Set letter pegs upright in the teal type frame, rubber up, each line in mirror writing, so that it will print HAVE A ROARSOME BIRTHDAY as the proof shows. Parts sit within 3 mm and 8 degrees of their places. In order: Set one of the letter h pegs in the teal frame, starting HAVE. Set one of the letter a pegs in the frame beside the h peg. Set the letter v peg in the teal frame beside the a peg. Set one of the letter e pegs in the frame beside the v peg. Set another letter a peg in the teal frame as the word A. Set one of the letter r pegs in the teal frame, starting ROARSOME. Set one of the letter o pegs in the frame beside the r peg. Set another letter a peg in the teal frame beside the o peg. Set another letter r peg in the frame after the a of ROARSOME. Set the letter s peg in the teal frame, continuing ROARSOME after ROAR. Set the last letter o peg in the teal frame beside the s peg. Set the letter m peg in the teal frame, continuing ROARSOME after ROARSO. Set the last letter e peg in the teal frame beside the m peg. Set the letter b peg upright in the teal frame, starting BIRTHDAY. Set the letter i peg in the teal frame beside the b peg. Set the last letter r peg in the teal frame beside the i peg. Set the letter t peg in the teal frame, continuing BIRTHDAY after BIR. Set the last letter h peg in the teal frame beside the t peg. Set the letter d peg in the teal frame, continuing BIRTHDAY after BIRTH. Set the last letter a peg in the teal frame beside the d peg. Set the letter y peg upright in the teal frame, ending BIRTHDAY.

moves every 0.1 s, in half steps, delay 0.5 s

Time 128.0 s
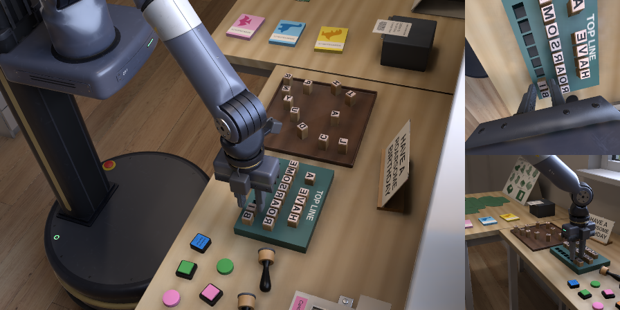C546 R488706415500600500593500462028e449586460

R529498629500504500500
R529498629500506500500
R530500631502506499500
R531500632502504499500
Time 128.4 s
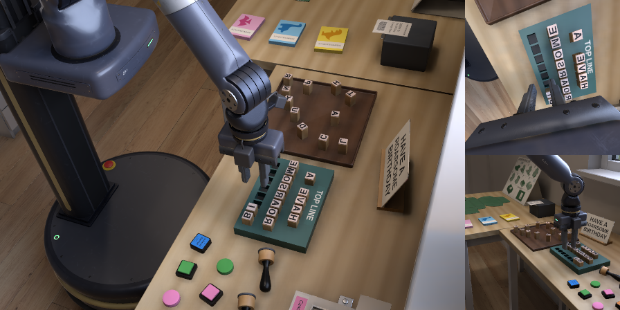C546 R491701428500600500592500460028e450579467

R529498629502504499500
R531498628502506499500
R531498628
R529500629500504500500
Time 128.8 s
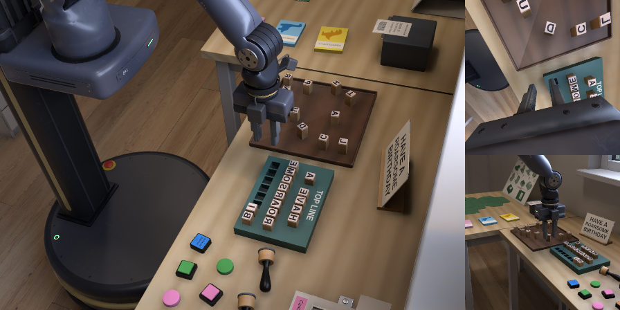C546 R498701456500600499590500457028e456573482

R528502623500506500500
R523508600
R516514572503502501500
R509516539
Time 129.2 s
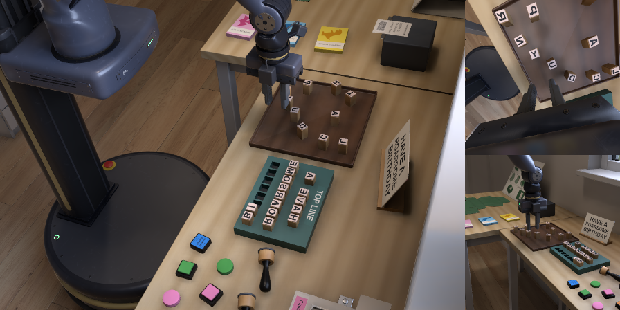C546 R505701484500600499589499454028e461571499

R502516515
R499510503
hold
R499500498
